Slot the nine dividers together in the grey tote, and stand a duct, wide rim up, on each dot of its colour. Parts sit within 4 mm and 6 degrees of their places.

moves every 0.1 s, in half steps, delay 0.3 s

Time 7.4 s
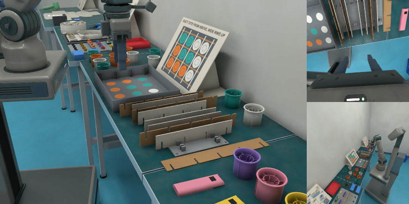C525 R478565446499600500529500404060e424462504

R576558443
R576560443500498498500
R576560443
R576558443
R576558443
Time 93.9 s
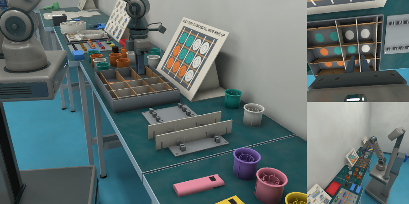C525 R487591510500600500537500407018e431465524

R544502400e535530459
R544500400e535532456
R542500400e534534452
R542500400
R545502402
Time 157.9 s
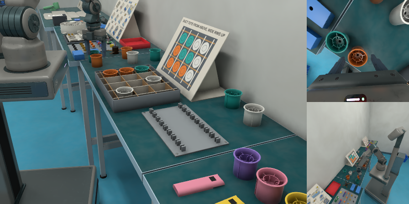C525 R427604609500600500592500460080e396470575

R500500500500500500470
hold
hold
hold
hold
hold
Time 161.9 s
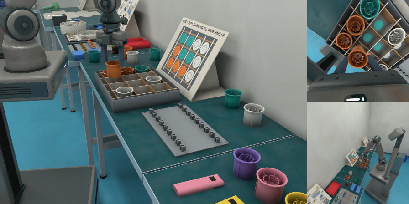C525 R460589530500600500592500460061e412457535

R500544500
R500542500
R500534500
R500524500
R500516500
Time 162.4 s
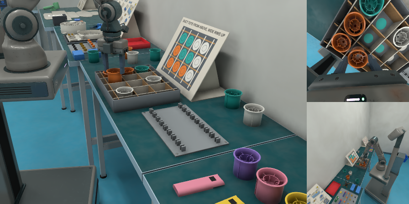C525 R460598530500600500592500460061e421461537

R500508500
hold
hold
R500502500500500500515
hold
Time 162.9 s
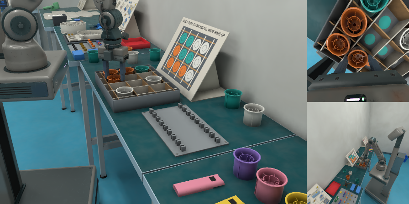C525 R460604530500600500592500460061e427464537

hold
hold
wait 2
R500478500
R501456506500500500504
R510448535
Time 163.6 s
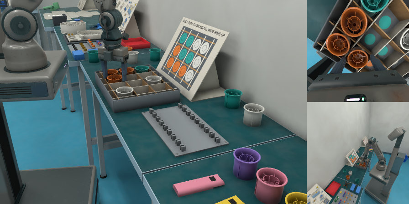C525 R460604530500600500592500460076e427464537

R524458568
R537474592
R538488600e495516559
R538498602
R539500604
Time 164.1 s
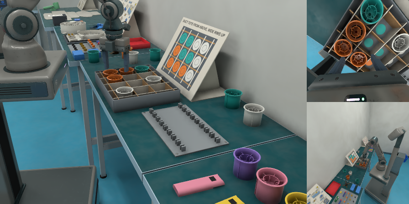C525 R462595537500600500592500460080e418461540

R538500602
R538500602
R538500602
R538500602
R538500600e509540555
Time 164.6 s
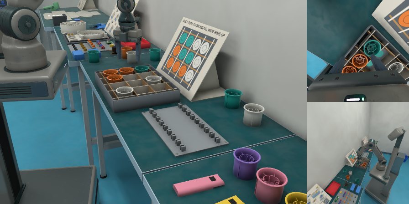C525 R473594563500600500591500460080e418466555

R538500602e509544555
R538500602e512546551
R538500602e516548546
R538500602e518552546
R538502602e519558544
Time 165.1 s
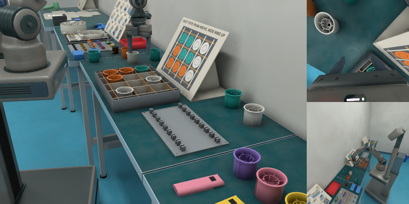C525 R483594589500600500592500460080e421476569

R538502600e523562542
R536502598502498500500e525566539
R533502589
R529506573
R520510552
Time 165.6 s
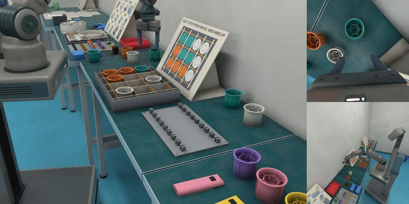C525 R493594616500600500591500460080e426491581

R512512535
R506506517
hold
hold
hold
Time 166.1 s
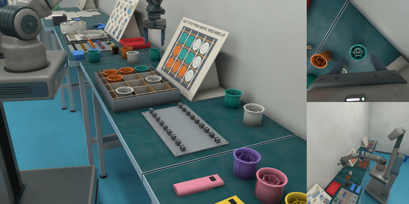C525 R500596633500600500592500460080e432505588

hold
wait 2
R502514500
R502526498
R502536498
R502536500
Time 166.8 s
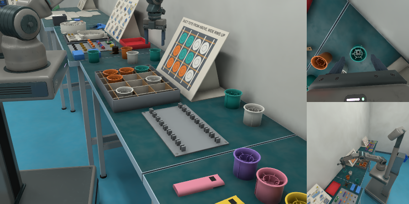C525 R500596634500600501592500460080e432506588

R500530500
R500522500
hold
hold
hold
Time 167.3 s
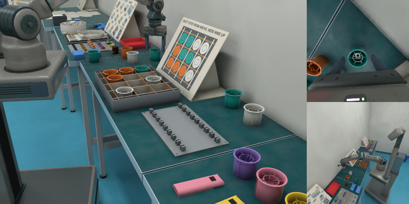C525 R501605634500600500592500460080e434510589

R500500498500500500470
hold
hold
R500500500
hold
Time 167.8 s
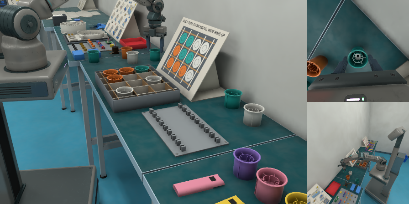C525 R500605634500600501592501460063e434510589

hold
R500482500
R500462498
R499434494
R498420484
R496422454e477438477
R495440422
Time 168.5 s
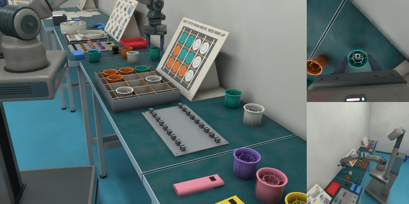C525 R501602634500600501592500460062e433508588

R492464400
R491484392
R491498388
R491500388
R493500388
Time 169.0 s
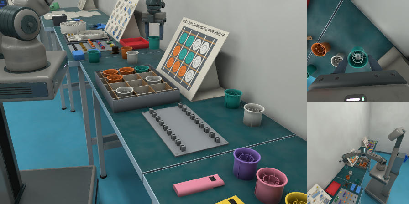C525 R499586620500600501592500460062e428492581

R493500388e493460459
R491502388
R491502390
R491500388
R491500388
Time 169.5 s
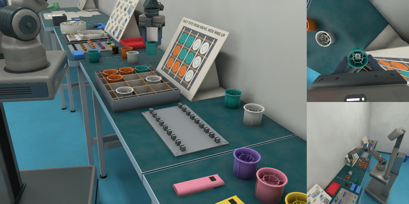C525 R497585591500600501592500461062e426479568

R491502390
R491504392e503482459
R492506402
R494508418
R495512442
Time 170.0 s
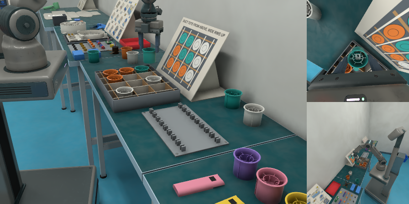C525 R494586562500600501592500460062e427471555

R496516464
R498512484
hold
hold
hold
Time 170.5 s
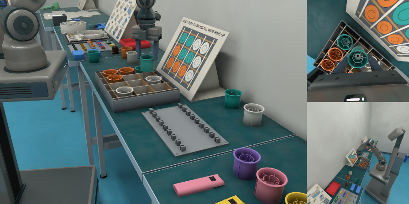C525 R492589543500600501592501461062e429469547

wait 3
R502506500
R502512498
R502524498500502500500
R500532498
R500542500
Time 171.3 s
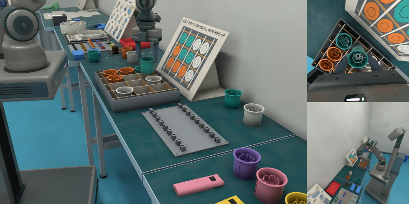C525 R492590543500600501592501461062e430469547

R500544502
R500542500
R500534500
R500524500
R500516500
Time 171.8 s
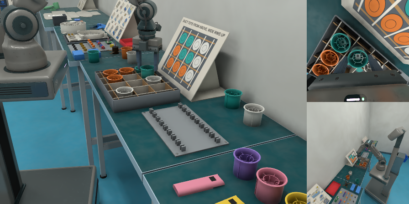C525 R492600542500600500592501460062e435473548

R500508500
hold
hold
R500502500500500500514
hold
hold
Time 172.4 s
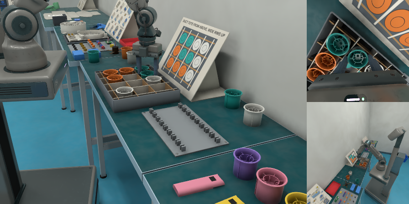C525 R492604542500600501592501460062e439476549

hold
hold
hold
R500476500
R497452506500500500503
R489446540e454474520
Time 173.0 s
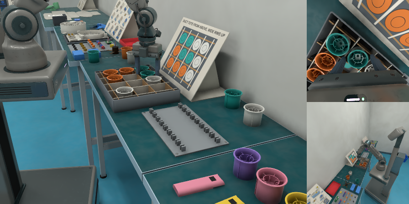C525 R492605542500600501592501460076e439476549

R479458577
R472476604
R471490608
R469498609
R469500610e466510552
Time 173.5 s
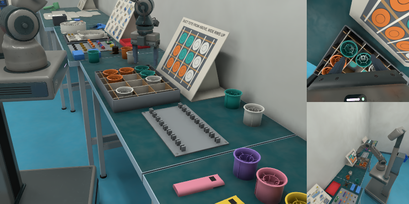C525 R490595553500600501591500460079e431472552

R469500610
R469500610
R469500610
R469500610
R469502610
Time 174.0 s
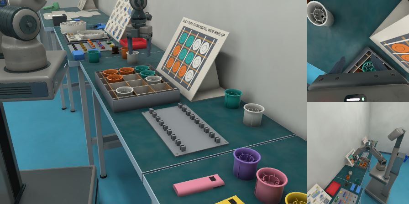C525 R482594582500600500591500460079e422473565

R471500608e472528550
R472502598
R476506583
R485510560
R490512537
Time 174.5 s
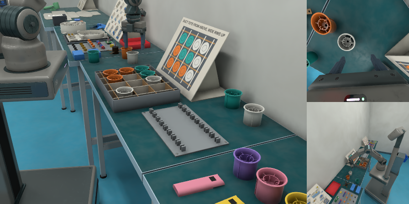C525 R474594610500600500591500460079e415479577

R494508519
hold
hold
hold
hold
